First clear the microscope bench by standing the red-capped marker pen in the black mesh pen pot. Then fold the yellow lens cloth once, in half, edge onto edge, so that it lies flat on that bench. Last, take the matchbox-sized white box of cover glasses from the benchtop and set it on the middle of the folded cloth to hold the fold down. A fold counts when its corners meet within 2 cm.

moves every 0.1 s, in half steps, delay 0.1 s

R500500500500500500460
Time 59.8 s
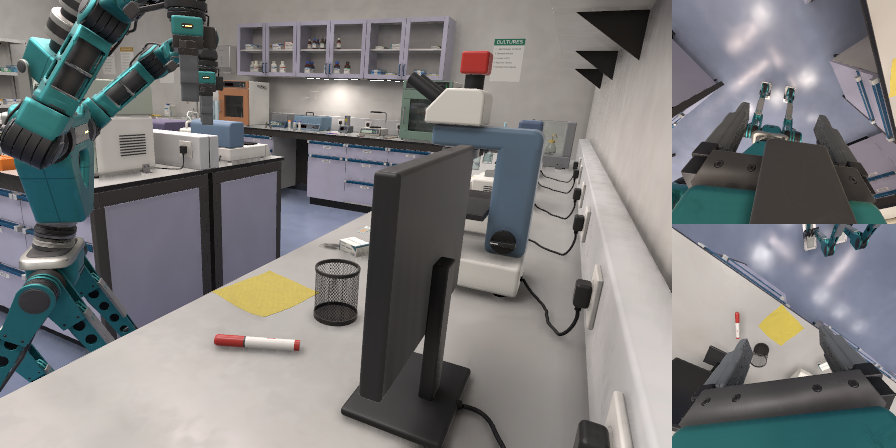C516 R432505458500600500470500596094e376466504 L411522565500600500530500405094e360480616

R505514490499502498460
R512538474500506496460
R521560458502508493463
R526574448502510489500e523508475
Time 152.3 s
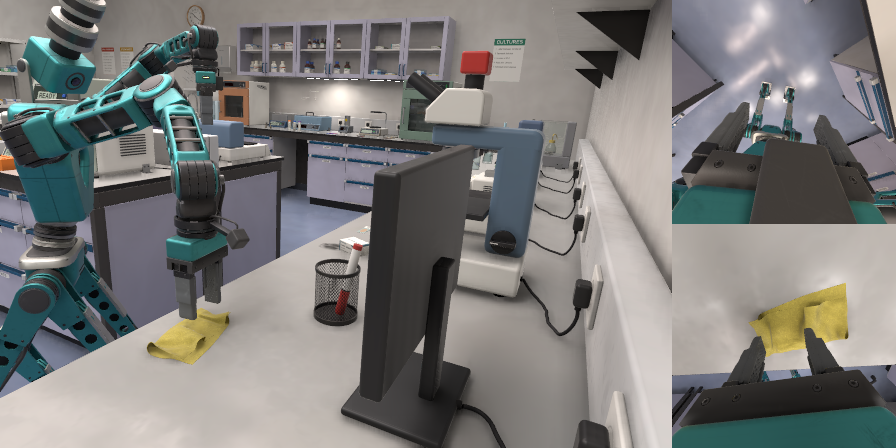C516 R445589418500600500464500407056e413507480 L411522565500600500530500405094e360480617

R494506438500496500500
R498516460
R499524481
R500518496
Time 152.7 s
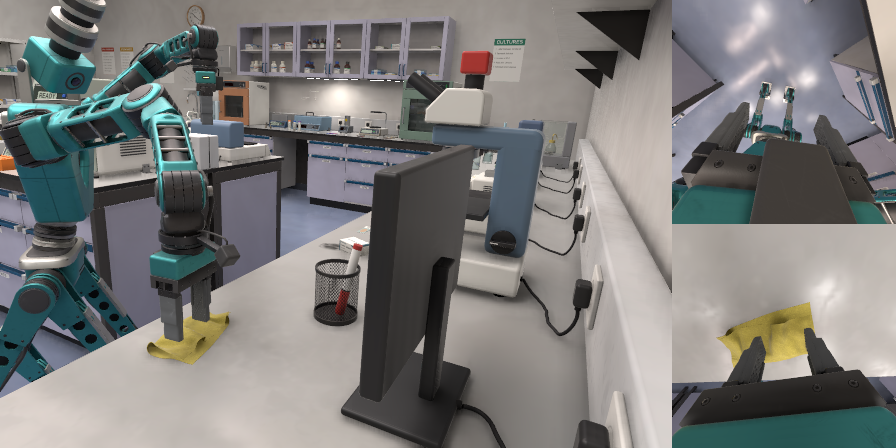C516 R444592406500600500466500406056e412511468 L411522565500600500530500405094e360480617

hold
hold
R500500500
R500502500
R500510500
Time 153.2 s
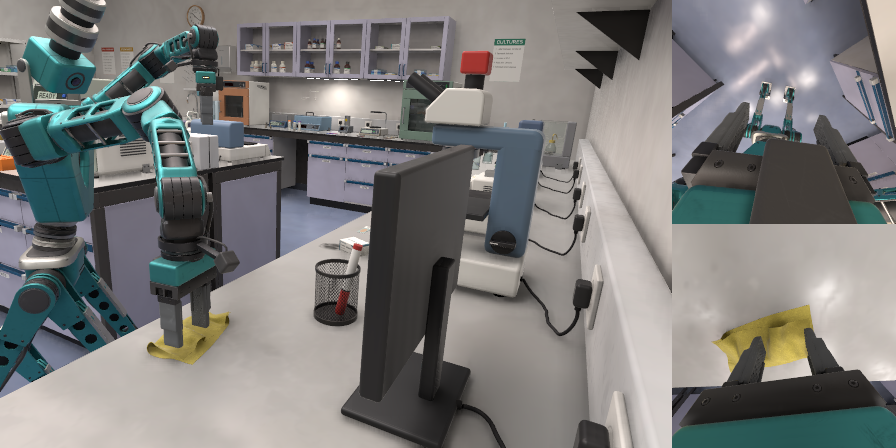C516 R444593406500600500466500406056e412513467 L411522565500600500530500405094e360480617

R500520500
R500520500
R500514500
R500510500500500500497
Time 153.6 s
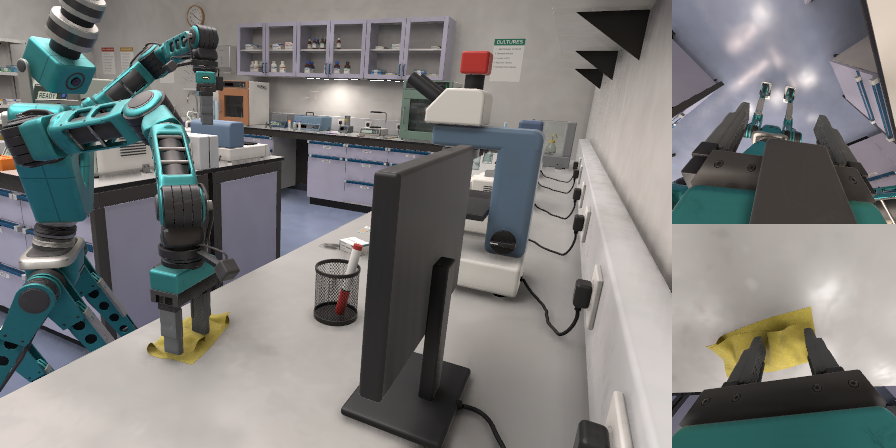C516 R444597406500600500466500406056e412514467 L411522565500600500530500405094e360480617

R500510500500500500496
R500508500500500500508
hold
hold
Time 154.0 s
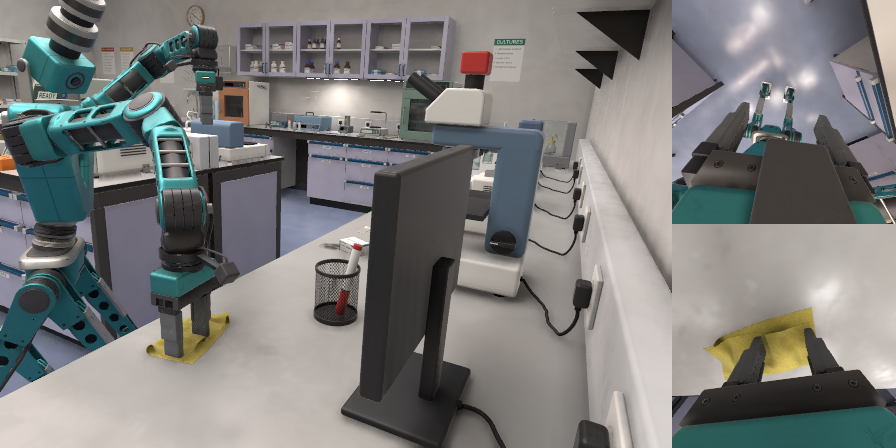C516 R444598406500600499466499406055e412515467 L410522565500600500530500405094e360480617

hold
hold
hold
hold
R501508504500500500505
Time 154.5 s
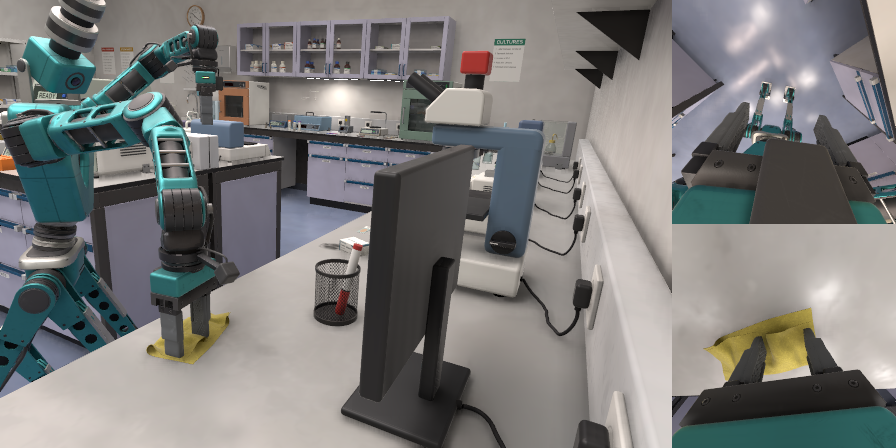C516 R444598406500600499466499406054e412515467 L410522565500600500530500405094e360480617

R502508506500500500509
R502508506
R502508506501500502505
R502508506
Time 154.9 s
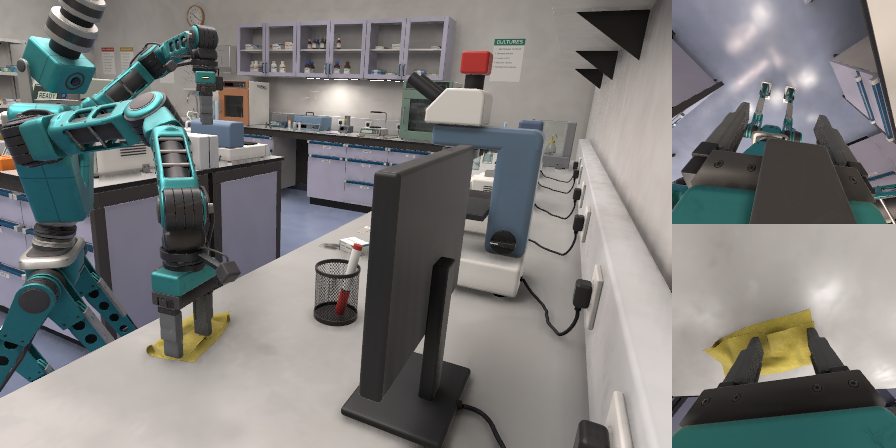C516 R444598407500600499466499406066e413515468 L410522565500600500530500405094e360480617

R502508506500500500505
R502508506
R502508506
hold
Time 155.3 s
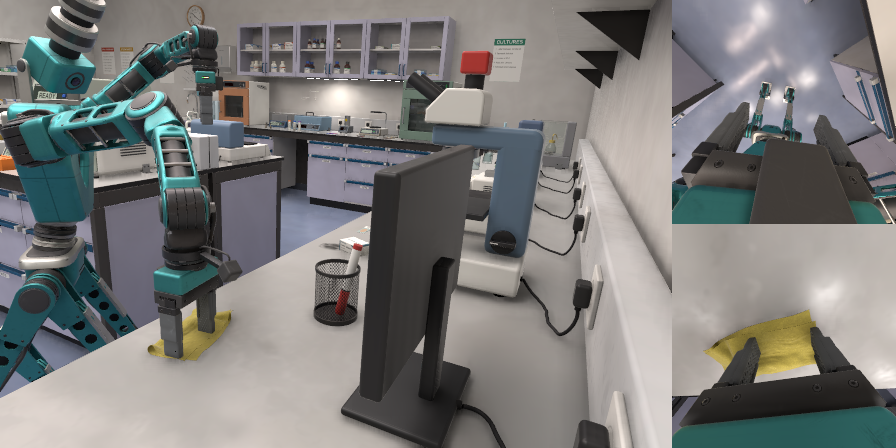C516 R444598408500600499466499406071e413515468 L410522565500600500530500405094e360480617

hold
hold
R501500502
R501492504501500502490
R503486508502498499490
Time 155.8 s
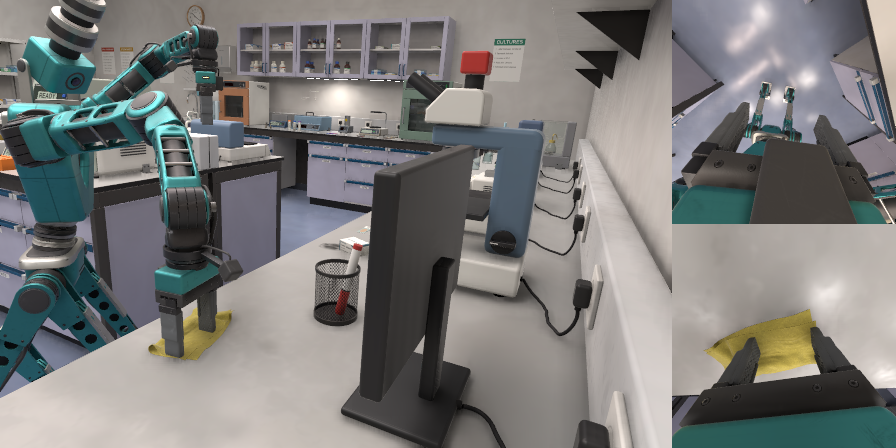C516 R445597408500600499466499406072e413515469 L411522565500600500530500405094e360480617

R507484512504496499460
R508492516504494499460
R511500519504492499460
R512502521506492498460
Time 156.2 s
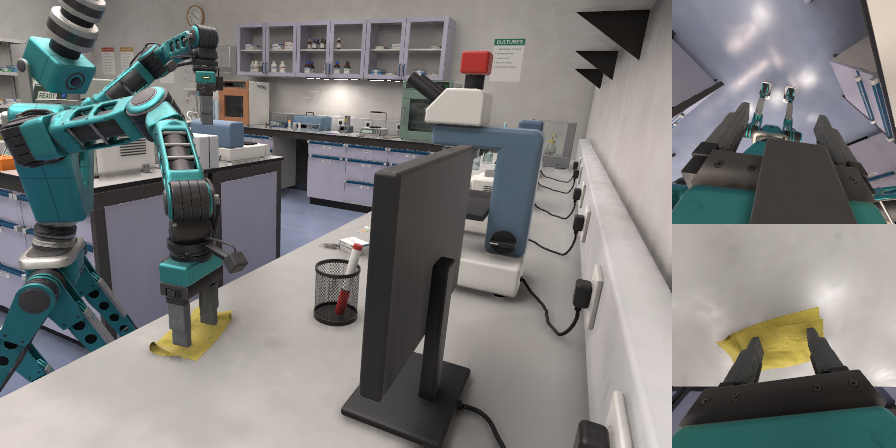C516 R446595411501600502469502405057e413513470 L411522565500600500530500405094e360480617

R512502521506492498460
R511502519504492499463
R511500519504492499500
R507500512504494499500
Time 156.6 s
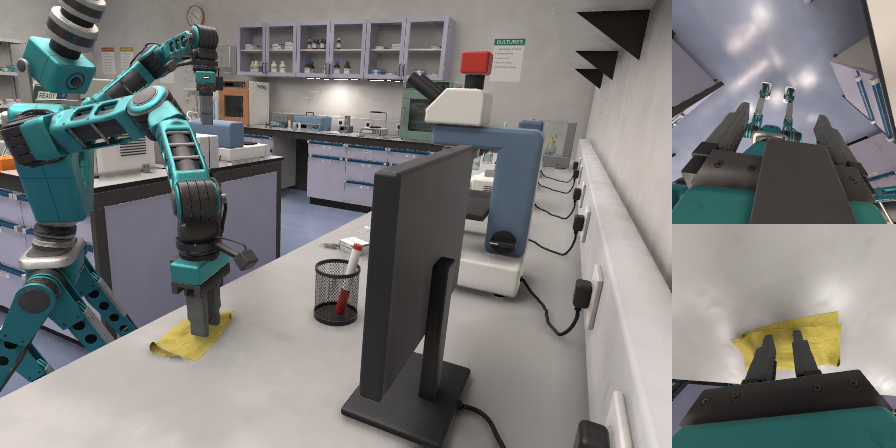C516 R449596416502600505475506403021e413512471 L411522565500600500530500405094e360480617

hold
hold
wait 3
R500506500
R500510500
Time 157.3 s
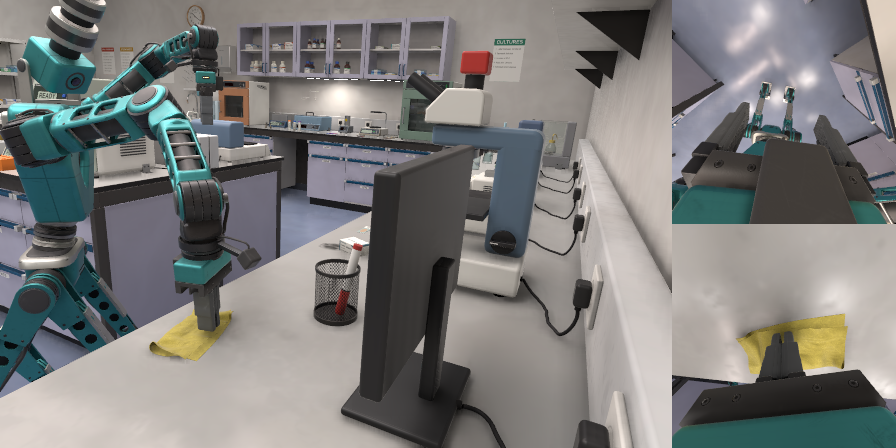C516 R449595417502600507477507403004e413512471 L411522565500600500530500405094e360480617

R500512500
R500510500500500500509e499502492
R501506504498500501500
R501504508494500502518
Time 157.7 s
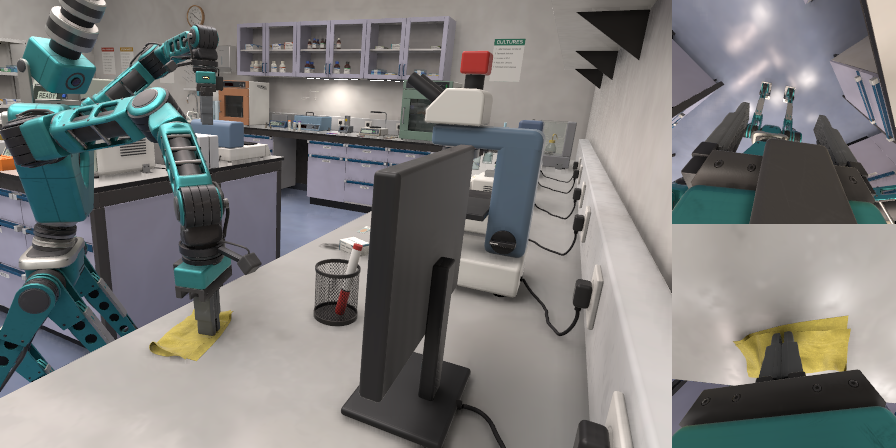C516 R449597417502600507477507403004e413513470 L411522565500600500530500405094e360480617

R502504510494500502500
R502504510496500501517
R501504508
R502504510498502501510
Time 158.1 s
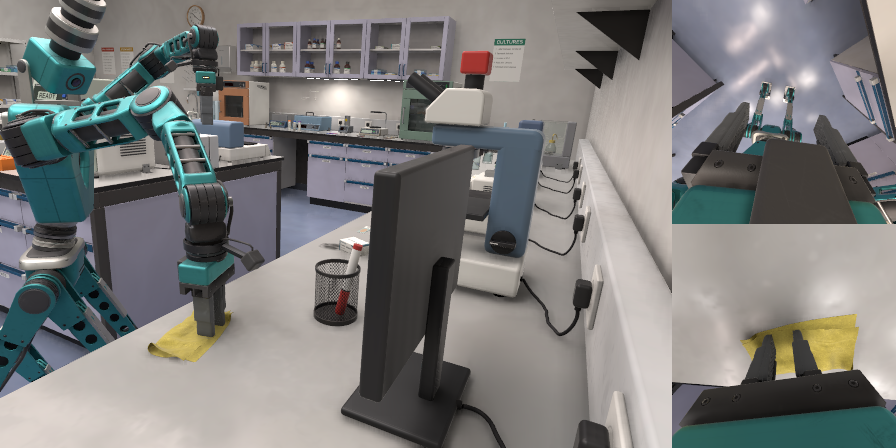C516 R450597419501600503477503403030e413512474 L411522565500600500530500405094e360480616

R502504512
R502504510499500503509
R502504510
R502504510500500500509
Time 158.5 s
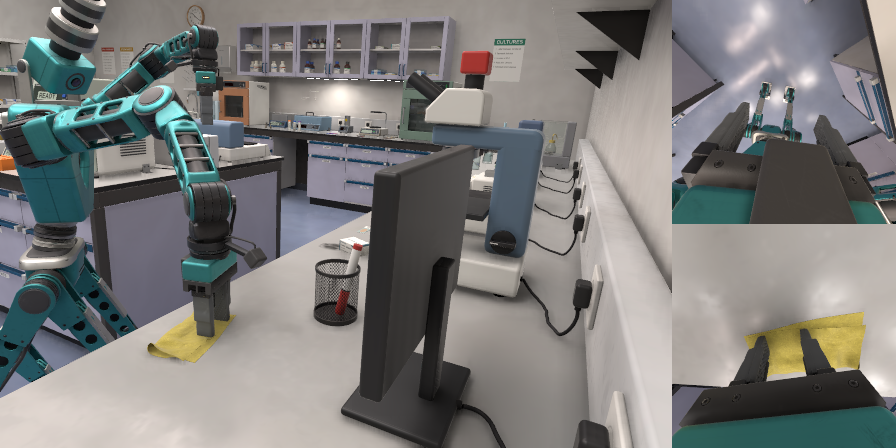C516 R450598421501600501477502403048e414512476 L411522565500600500530500405094e360480616

R502504512
R502504510502500499510
R502504512
R502504510501500502510
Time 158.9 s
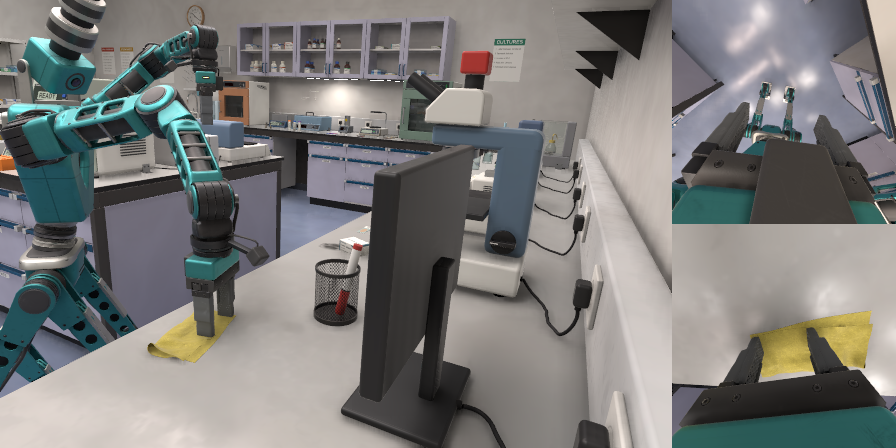C516 R451598423501600501477501403066e414512478 L411522565500600500530500405094e360480616

R502504512
R502504510500500500508
R502504512
R502504510
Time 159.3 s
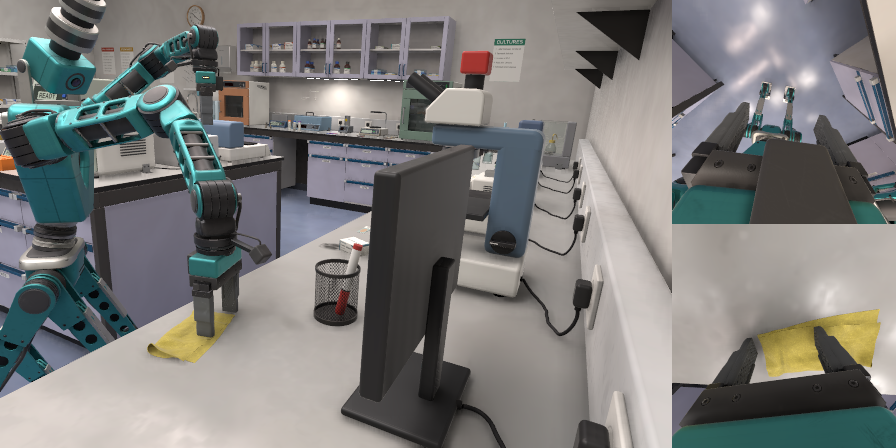C516 R451598425501600500477501403084e414511480 L411522565500600500530500405094e360480616

hold
hold
hold
R501474504504502500500
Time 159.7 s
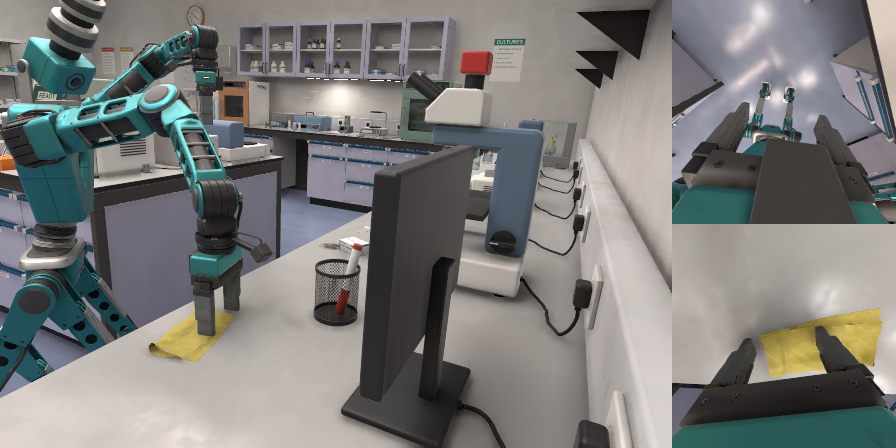C516 R451598426501600500477500403084e414511481 L411522565500600500530500405094e360480616

R503444509504506499510
R507424525505516496500
R511416541509528495500
R518416555512540491500
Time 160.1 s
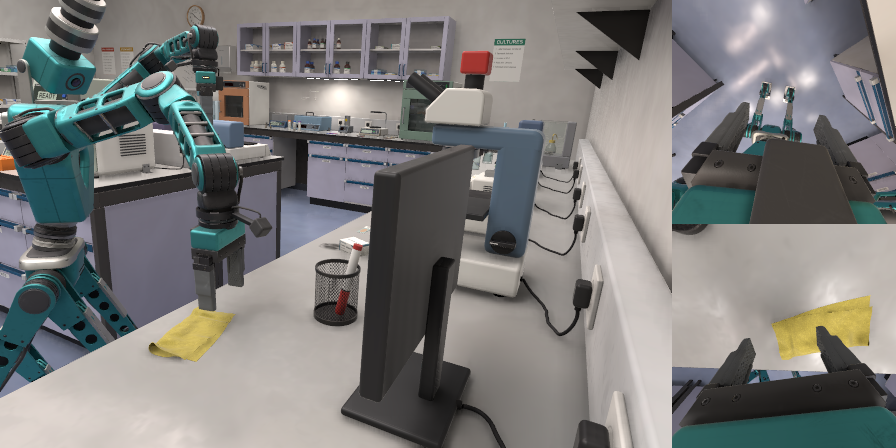C516 R453585430503600504468504405091e412505484 L411522565500600500530500405094e360480616

R521420567515548488500
R522422571517550489500
R523424573520552490500
R527432573521552494500
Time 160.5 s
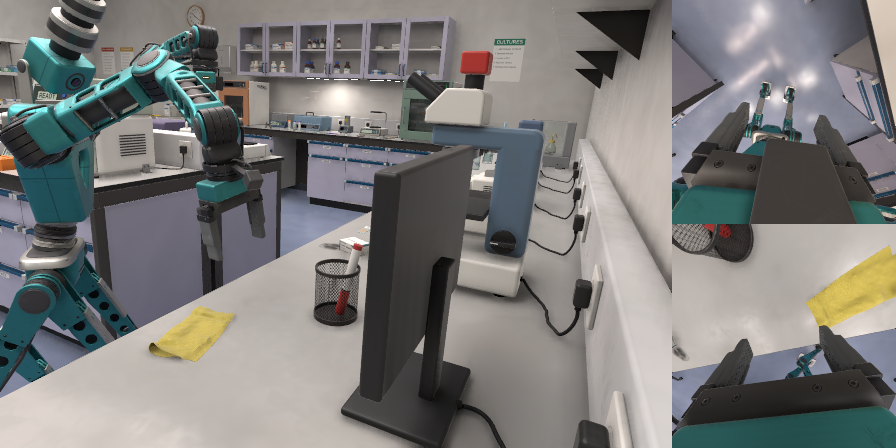C516 R457567445514598512438518424094e407494493 L411522565500600500530500405094e360480616

R532442576524550495500
R537456578526550495500
R542472578528550496500e486488526
R549488580529550498500e493498526
